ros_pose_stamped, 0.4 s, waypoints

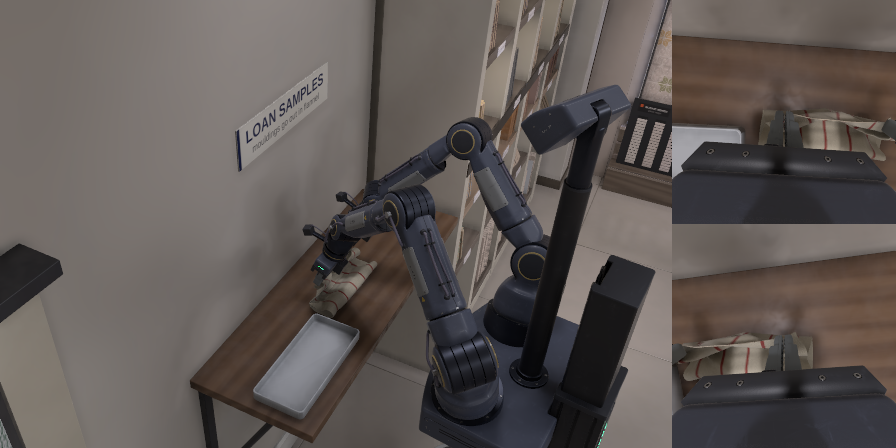R 593 -182 80, 36 3 -93, 8 -100 0, 3. L 581 -20 80, 36 3 -93, 8 -100 0, 3. Base. Camera -262 1201 1373, 44 -67 -60, -83 -56 2
right_pose: {position: {x: 0.5935, y: -0.1822, z: 0.0800}, orientation: {x: -0.982, y: -0.038, z: -0.184, w: 0.007}}
right_gripper: {position: 0.0025}
left_pose: {position: {x: 0.5806, y: -0.0199, z: 0.0800}, orientation: {x: -0.982, y: -0.039, z: -0.184, w: 0.006}}
left_gripper: {position: 0.0027}
base: {forward: 0.0000, left: 0.0000, turn_left: 0.000}

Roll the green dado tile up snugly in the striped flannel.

right_pose: {position: {x: 0.5204, y: -0.1881, z: 0.0713}, orientation: {x: -0.979, y: -0.038, z: -0.200, w: 0.008}}
right_gripper: {position: 0.0061}
left_pose: {position: {x: 0.5068, y: -0.0255, z: 0.0722}, orientation: {x: -0.979, y: -0.038, z: -0.200, w: 0.010}}
left_gripper: {position: 0.0057}
base: {forward: 0.0000, left: 0.0000, turn_left: -0.001}
